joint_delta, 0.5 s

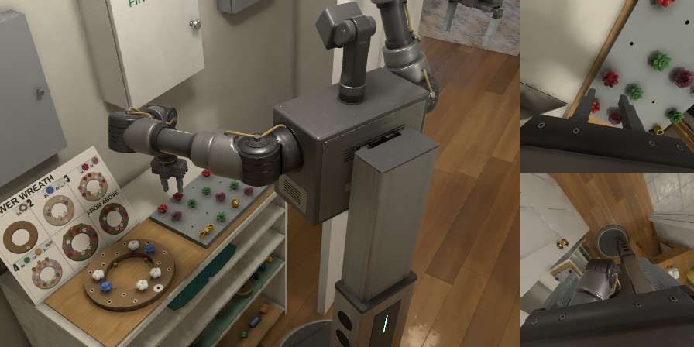R joints 158 -14 33 120 76 93 -162, 30 -373 1486, 2 11 -99, -100 -7 -3, 110. L joints 89 36 -112 88 -68 0 92, 549 307 933, -1 0 -100, -77 -64 0, 43. Torso joints 841. Base. Camera -736 764 2031, 67 -42 -62, -55 -83 -3

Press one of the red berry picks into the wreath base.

R499501499500500500499500 L485465493461516502499500 B500500500
